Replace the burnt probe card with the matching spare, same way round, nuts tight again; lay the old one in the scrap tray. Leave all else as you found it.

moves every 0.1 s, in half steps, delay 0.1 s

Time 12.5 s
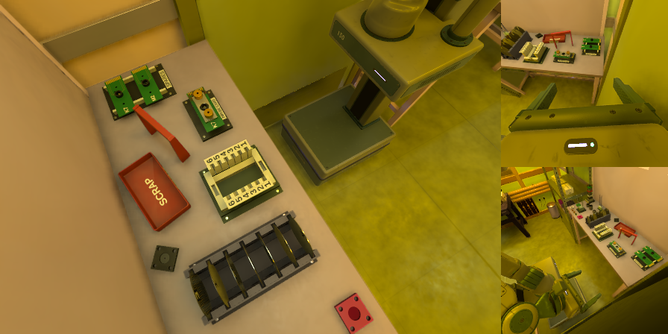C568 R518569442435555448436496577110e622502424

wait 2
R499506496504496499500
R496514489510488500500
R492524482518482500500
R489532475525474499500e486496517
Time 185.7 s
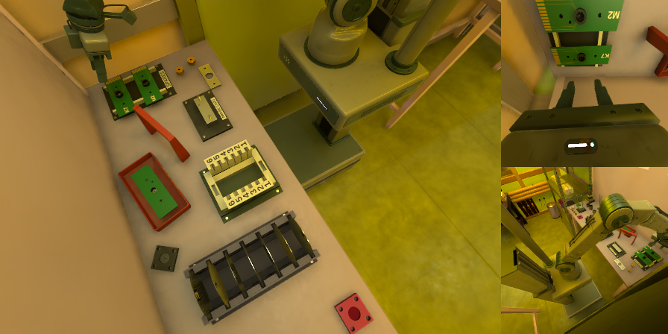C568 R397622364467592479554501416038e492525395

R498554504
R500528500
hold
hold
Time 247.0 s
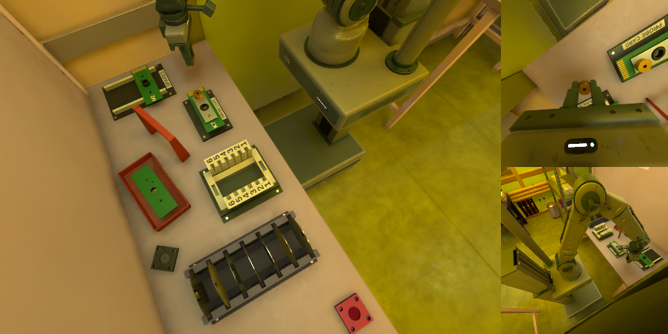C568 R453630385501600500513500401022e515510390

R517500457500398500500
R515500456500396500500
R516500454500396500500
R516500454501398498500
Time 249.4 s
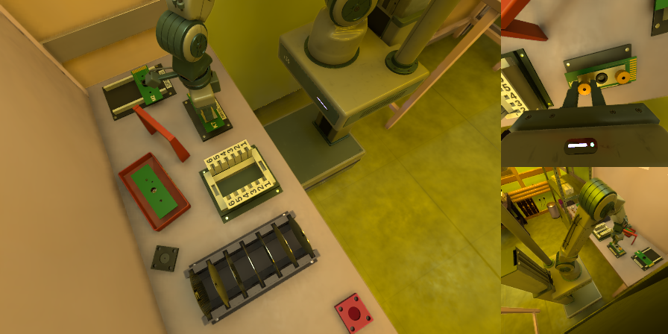C568 R469633342501600500466501594022e508513393

R502510501
R502510501
R502510501e500502491
R501508498
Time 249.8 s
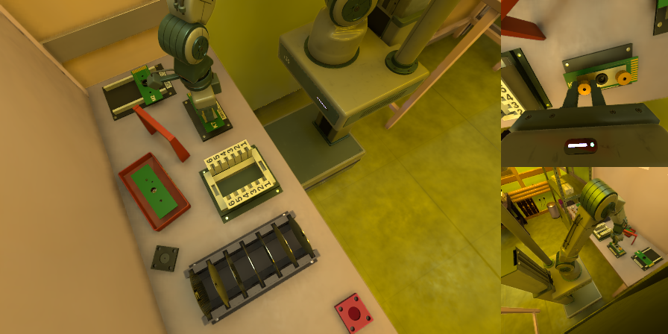C568 R469635343501600500466501594022e508514392

R501508498
hold
hold
R500508500500546500500
R500508500500592500500
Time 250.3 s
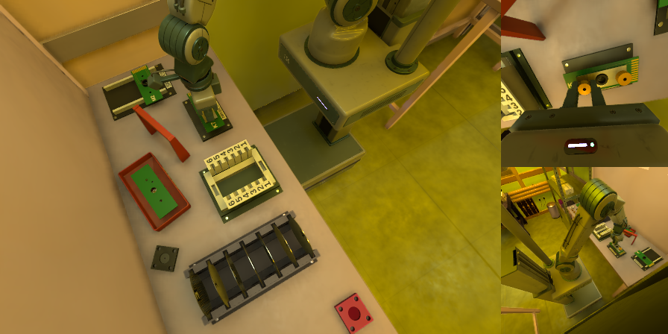C568 R469635343501600499466501594022e508514391

R500508500500614500500
R500508500500616500500
R500508500499618502500
R500506500499618502500
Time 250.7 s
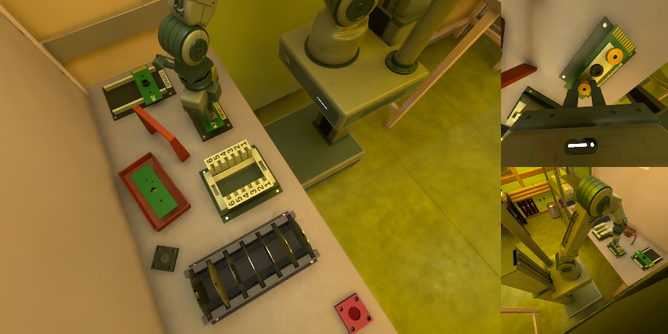C568 R469635343501600500537500593022e511513386

R500506500500618500500
R500506500500618500500
R500506500499616502500
R500506500499616502500
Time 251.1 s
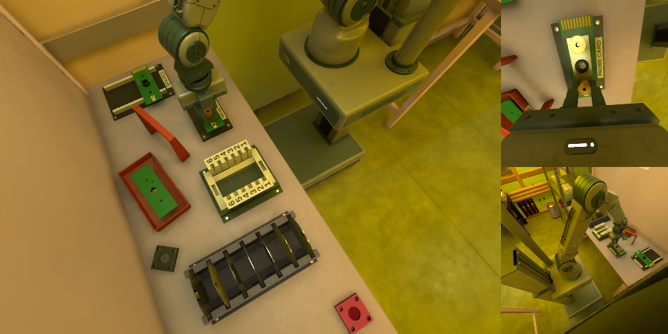C568 R469636343501600500594499534022e515512381

R500506500499618502500
R500506500499618502500
R500506500499618502500
R500506500499618502500
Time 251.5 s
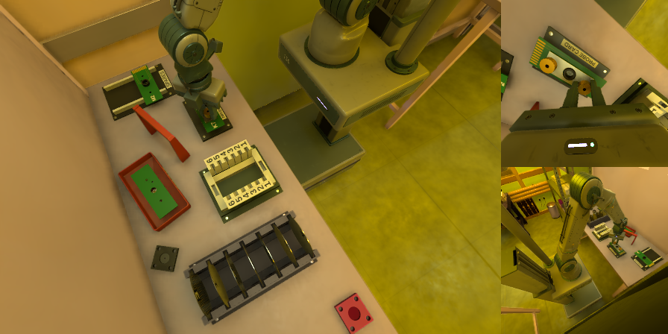C568 R469636343501600500588499453022e518512376

R500506500499616502500e520504468
R500504500499616502500
R500504500499618502500
R500504500499618502500
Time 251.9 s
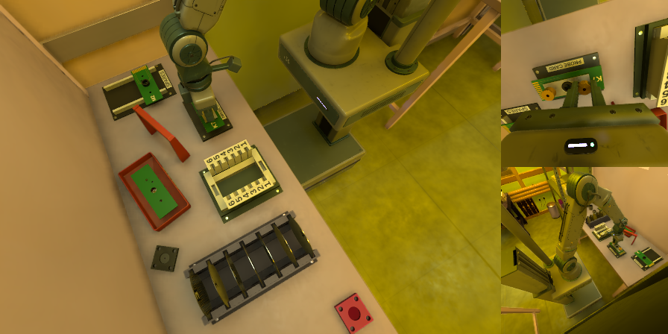C568 R469636343501600500525500403022e522512370

R500504500500618500500
R501504498500618500500
R501504498499616502500
R501504498500616500500
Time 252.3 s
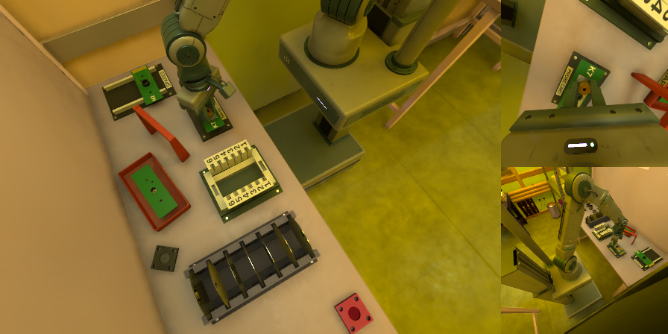C568 R469636343501600500444501417022e526513365

R501504498500618500500
R501504498499618502500
R501504498500616500500
R501504498500616500500
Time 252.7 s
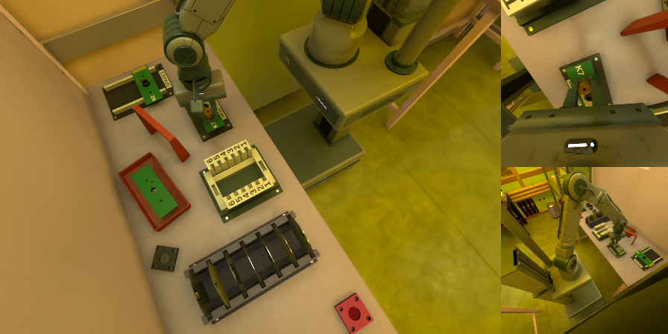C568 R469636343501600500401501486022e529515359

R501504498500618500500
R501504498500610500500e522522455
R501504498500570500500
R501504498500528500500
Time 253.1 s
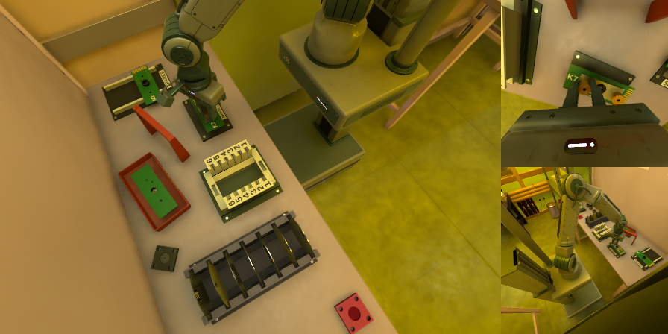C568 R468636343501600500422501563022e534518351

hold
hold
R501502498500454500511
R501502498500408500500
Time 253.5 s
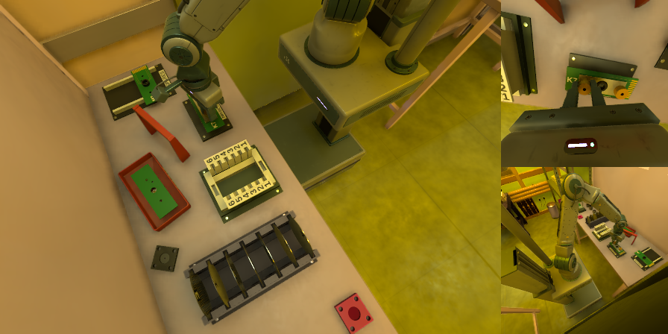C568 R468636343501600500430501572022e534519349

R499500502500386500500
R499496502500386500500
R500496500500386500500
R500498500500386500500
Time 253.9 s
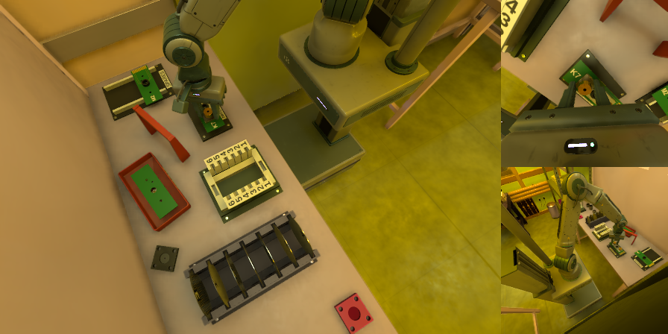C568 R469636343501600500400501506033e531516356

R497500501500386500500
R497500501500386500500
R500500500500384500500
R500500500500384500500
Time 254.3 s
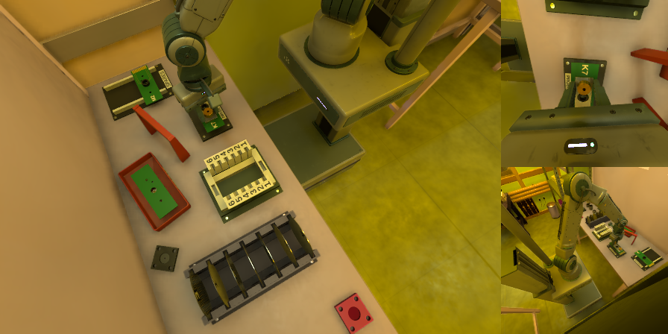C568 R468636343500600500428500431033e527514363

R500500500501386498500
R500500500501386498500
R500500500500386500500
R499500502500386500500
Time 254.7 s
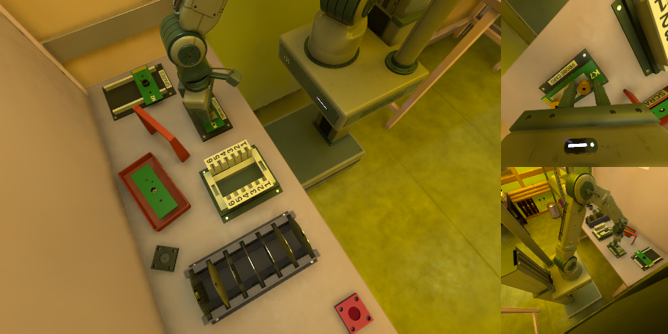C568 R468636343501600500503500400033e523512369

R500500500500386500500
R500500500500386500500
R500500500502386501500
R499500502503386499500
